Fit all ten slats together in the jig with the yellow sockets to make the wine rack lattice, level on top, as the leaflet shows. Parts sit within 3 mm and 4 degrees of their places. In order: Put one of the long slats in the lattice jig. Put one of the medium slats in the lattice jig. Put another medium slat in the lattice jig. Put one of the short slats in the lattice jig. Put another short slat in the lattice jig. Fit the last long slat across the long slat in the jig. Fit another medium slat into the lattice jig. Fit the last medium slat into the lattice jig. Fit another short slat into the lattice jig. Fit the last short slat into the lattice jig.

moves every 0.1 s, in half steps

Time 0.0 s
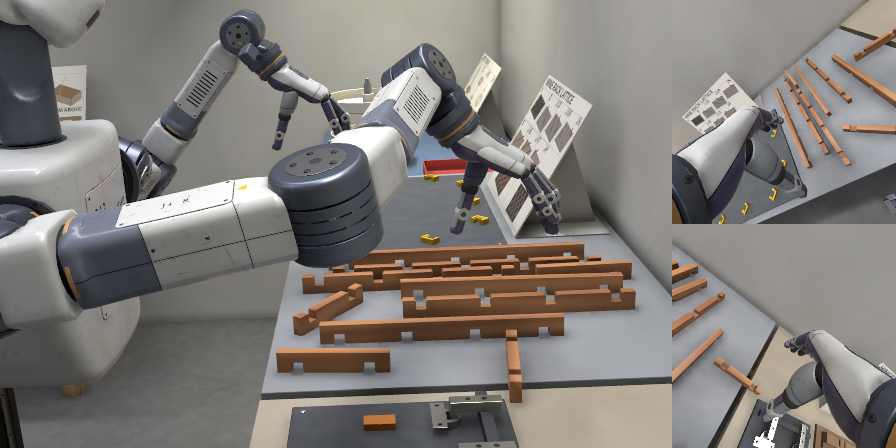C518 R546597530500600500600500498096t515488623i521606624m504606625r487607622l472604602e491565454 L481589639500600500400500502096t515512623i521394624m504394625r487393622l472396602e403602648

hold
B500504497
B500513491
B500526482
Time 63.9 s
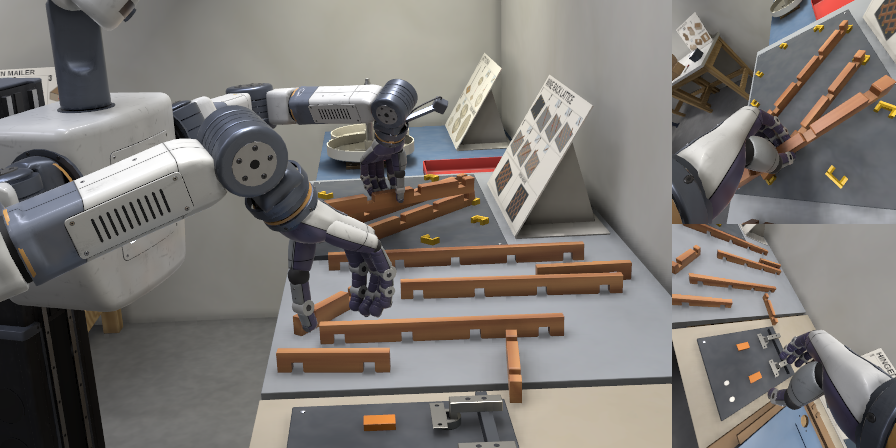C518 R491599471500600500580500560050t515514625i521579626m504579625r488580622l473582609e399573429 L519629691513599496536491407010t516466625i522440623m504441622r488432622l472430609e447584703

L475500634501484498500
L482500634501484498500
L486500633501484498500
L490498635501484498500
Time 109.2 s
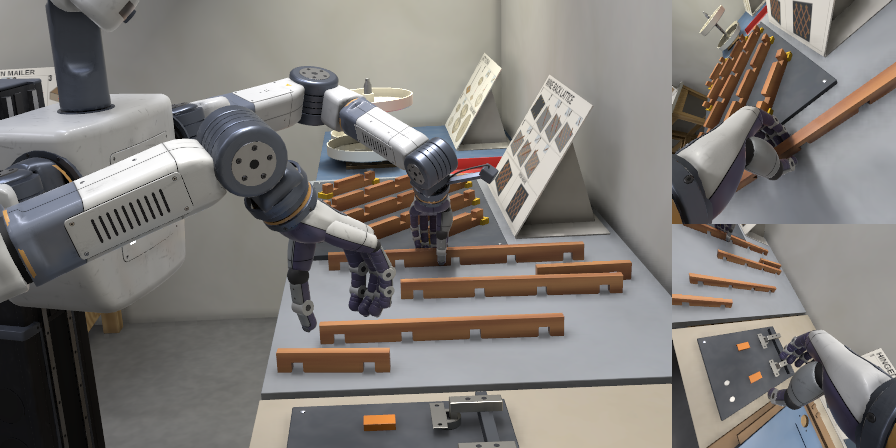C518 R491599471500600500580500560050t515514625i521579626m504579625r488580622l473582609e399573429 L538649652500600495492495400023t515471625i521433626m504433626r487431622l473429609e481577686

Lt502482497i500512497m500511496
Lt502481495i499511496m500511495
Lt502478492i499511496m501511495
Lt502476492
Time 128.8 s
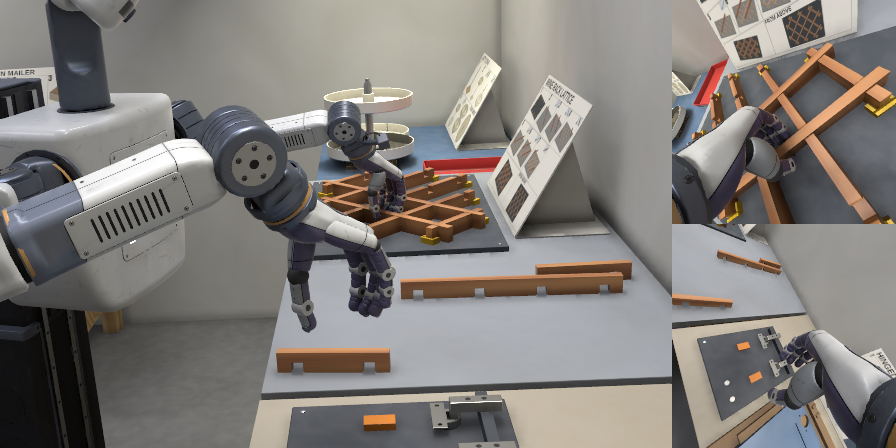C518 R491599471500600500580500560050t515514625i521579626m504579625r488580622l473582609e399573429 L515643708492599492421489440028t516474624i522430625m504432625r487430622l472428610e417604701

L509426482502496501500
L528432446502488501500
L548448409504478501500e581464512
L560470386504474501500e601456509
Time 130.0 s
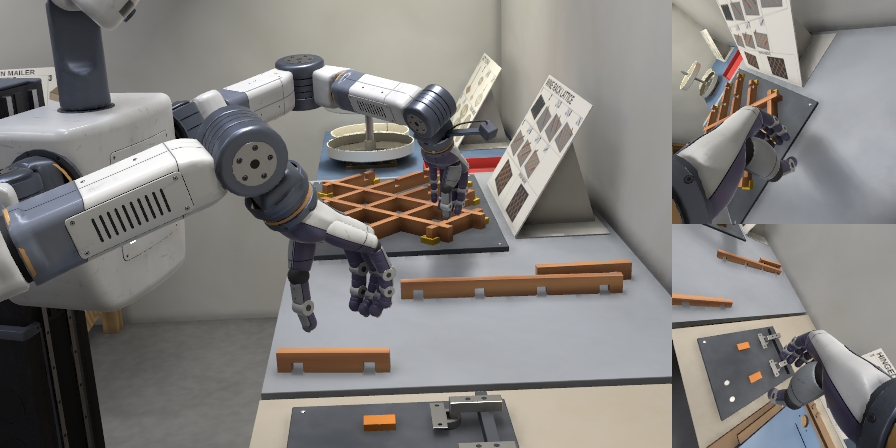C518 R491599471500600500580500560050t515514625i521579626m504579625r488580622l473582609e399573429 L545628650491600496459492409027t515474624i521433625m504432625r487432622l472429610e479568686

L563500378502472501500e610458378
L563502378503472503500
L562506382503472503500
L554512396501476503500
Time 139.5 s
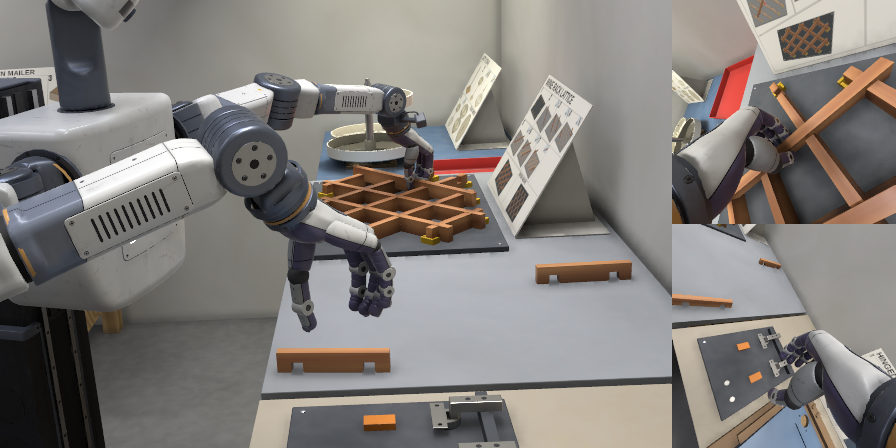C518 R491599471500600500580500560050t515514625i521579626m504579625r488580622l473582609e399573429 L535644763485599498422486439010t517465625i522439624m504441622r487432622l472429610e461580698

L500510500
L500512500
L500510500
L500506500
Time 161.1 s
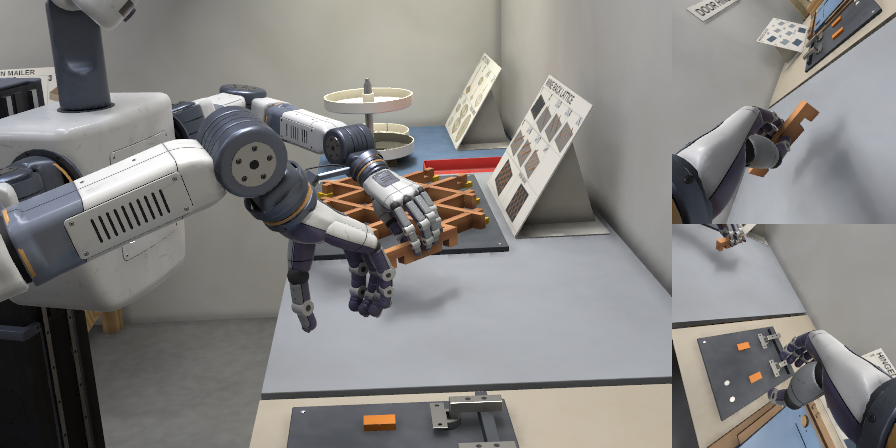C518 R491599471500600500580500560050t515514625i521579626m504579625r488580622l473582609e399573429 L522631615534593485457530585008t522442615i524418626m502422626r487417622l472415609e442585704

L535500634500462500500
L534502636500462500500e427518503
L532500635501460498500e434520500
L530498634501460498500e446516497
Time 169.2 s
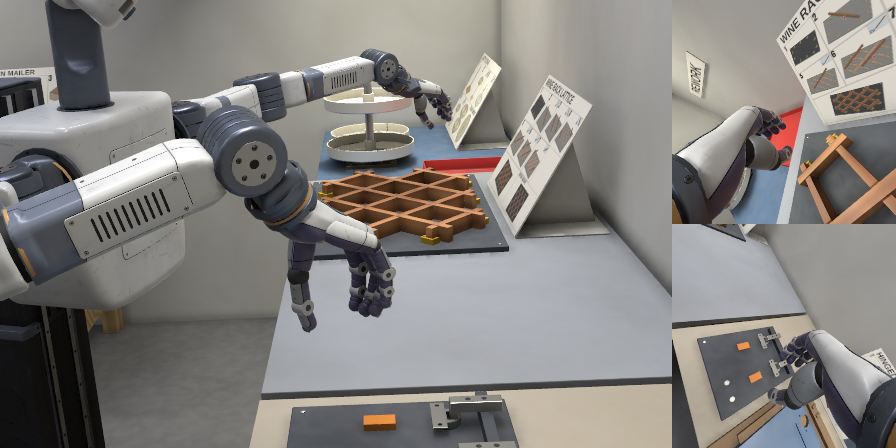C518 R491599471500600500580500560050t515514625i521579626m504579625r488580622l473582609e399573429 L546610775515594531417529452033t515456623i521408625m504408625r487406622l473406607e454579701

L461452456l499500500
L463480455l501502501e431512515
L471496462l501502501e448514509
L484504475l501500500
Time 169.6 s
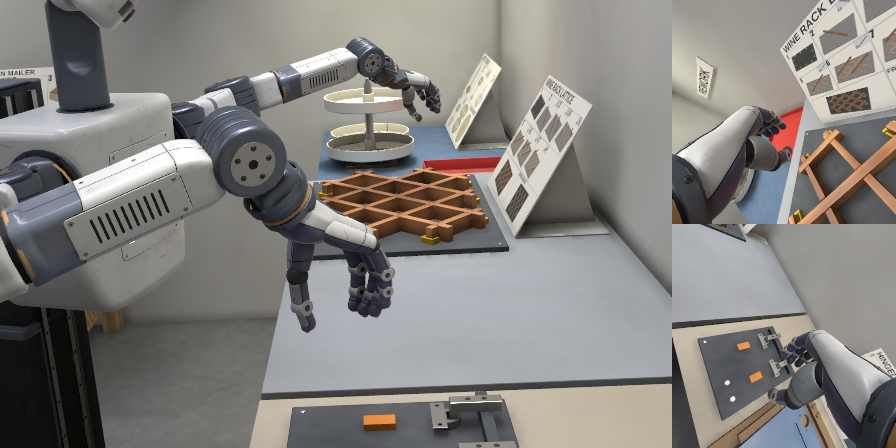C518 R491599471500600500580500560050t515514625i521579626m504579625r488580622l473582609e399573429 L539605767515594532417529452034t515457623i521408625m504408625r487406622l473408608e440581704

L494504487l499498499
hold
hold
Ll501502501
L500500500
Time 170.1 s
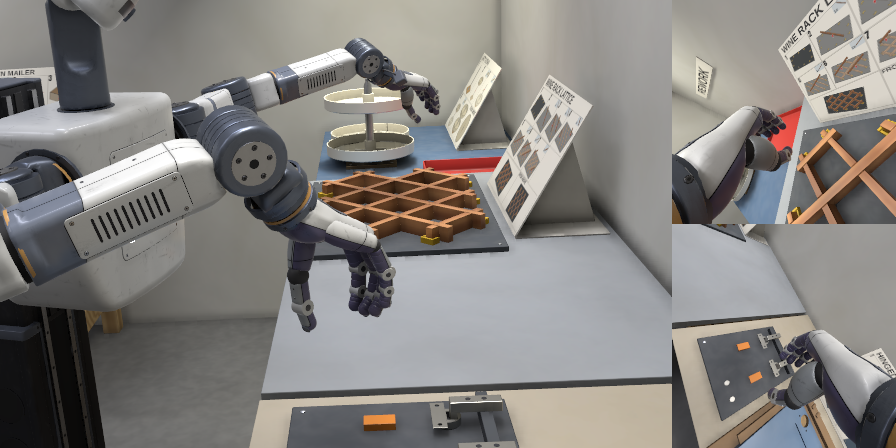C518 R491599471500600500580500560050t515514625i521579626m504579625r488580622l473582609e399573429 L539605766515594531417529453034t515457623i521408625m504408625r487406622l472406607e438581704

Ll500501501
Ll499498499
hold
hold
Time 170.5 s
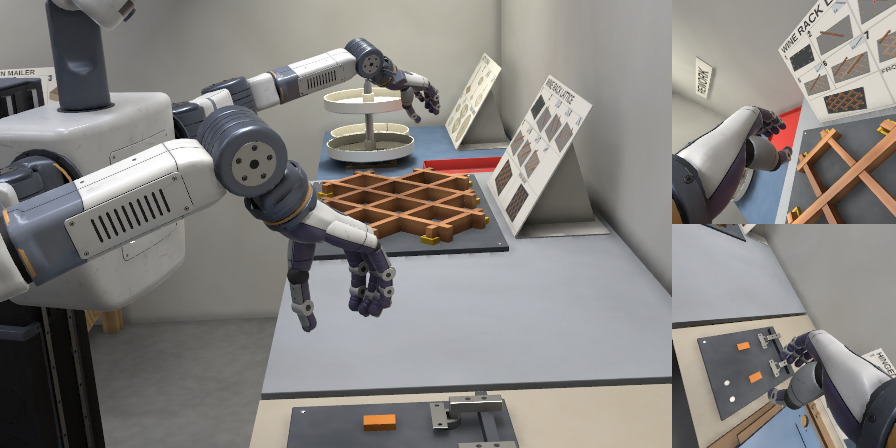C518 R491599471500600500580500560050t515514625i521579626m504579625r488580622l473582609e399573429 L539605766515594531417529453034t515457623i521408625m504408625r487406622l473408608e438581704

hold
hold
hold
hold
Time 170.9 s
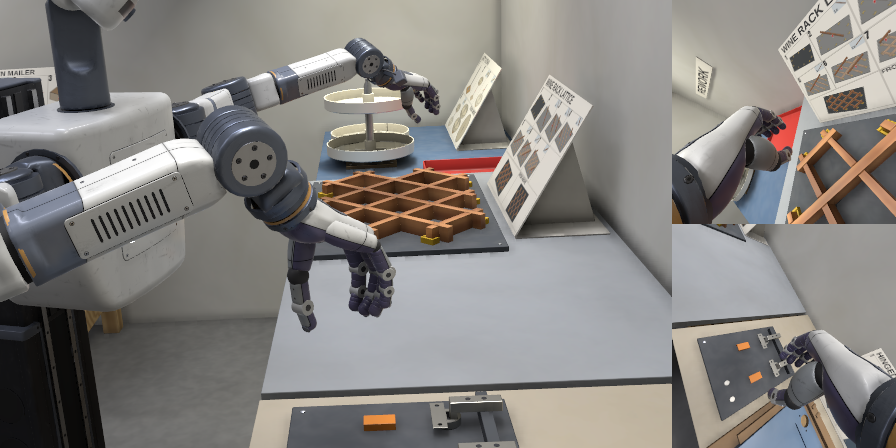C518 R491599471500600500580500560050t515514625i521579626m504579625r488580622l473582609e399573429 L539605766515594531417529453034t515457623i521408625m504408625r487406622l473409608e438581704

hold
hold
hold
hold
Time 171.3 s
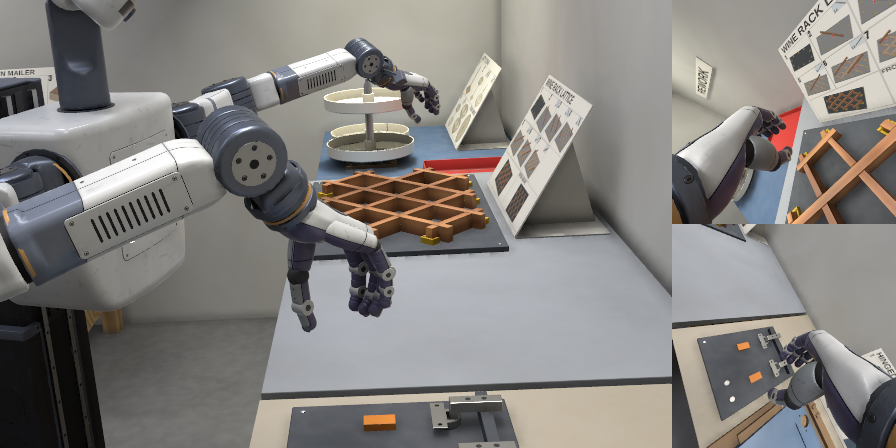C518 R491599471500600500580500560050t515514625i521579626m504579625r488580622l473582609e399573429 L539605766515594531417529453034t515457623i521408625m504408625r487406622l473409608e438581704

done
